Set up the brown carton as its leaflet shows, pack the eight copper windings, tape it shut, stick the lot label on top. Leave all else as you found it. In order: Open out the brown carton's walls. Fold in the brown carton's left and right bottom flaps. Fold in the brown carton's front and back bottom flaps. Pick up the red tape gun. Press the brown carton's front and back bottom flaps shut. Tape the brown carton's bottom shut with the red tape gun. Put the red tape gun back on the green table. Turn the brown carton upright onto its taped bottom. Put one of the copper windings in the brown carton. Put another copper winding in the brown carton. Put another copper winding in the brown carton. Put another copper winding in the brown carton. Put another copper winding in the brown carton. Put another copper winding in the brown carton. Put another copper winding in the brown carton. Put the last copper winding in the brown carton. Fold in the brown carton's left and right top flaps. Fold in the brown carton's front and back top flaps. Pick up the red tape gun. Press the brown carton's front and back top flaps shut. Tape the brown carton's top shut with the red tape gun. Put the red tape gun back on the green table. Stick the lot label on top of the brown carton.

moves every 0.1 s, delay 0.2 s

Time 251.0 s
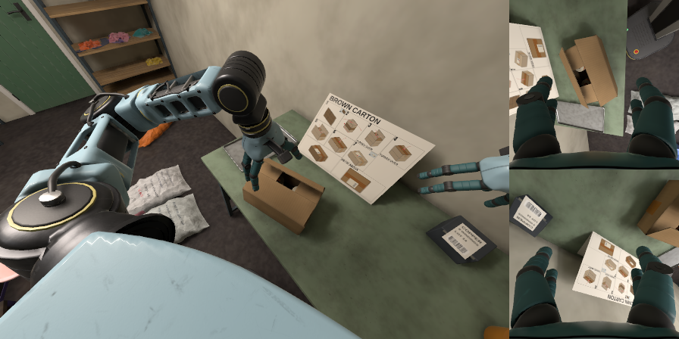C554 R613587303505597525402500522112t519434631i519566631m481566631r481434631e624551215 L509587315530595503421527445112t519566631i519434631m481434631r481566631e422562324 E527554

E362490
E344488
E332488
E328487
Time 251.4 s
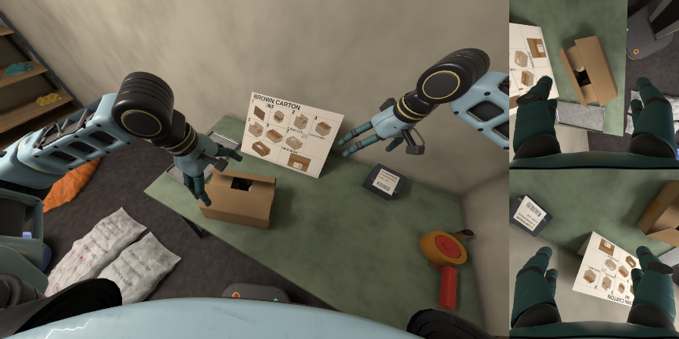C552 R560588351491597524406500467112t519434631i519566631m481566631r481434631e614552282 L464588307524595519462527412112t519566631i519434631m481434631r481566631e385563269 E495552

E332488
E344488
E363490
E389492
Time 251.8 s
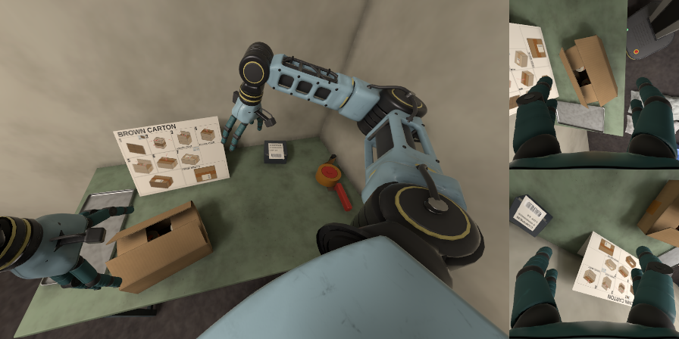C549 R478589362479597515443500418112t519434631i519566631m481566631r481434631e563553339 L427589271509595529521527406112t519566631i519434631m481434631r481566631e386564193 E459549

E419494
E452496
hold
hold
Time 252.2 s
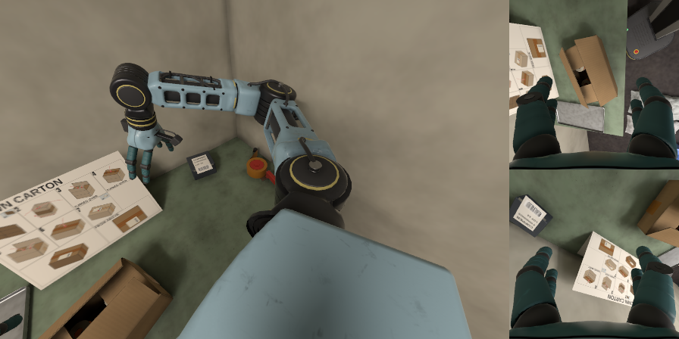C547 R420589337474597503488500401112t519434631i519566631m481566631r481434631e506554355 L417589232494595530562527427112t519566631i519434631m481434631r481566631e417565144 E431547

hold
hold
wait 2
R519505508499517501500t500506500i500494500m500494500r500506500
R536512517498535501500t500513500i500488500m500488500r500512500
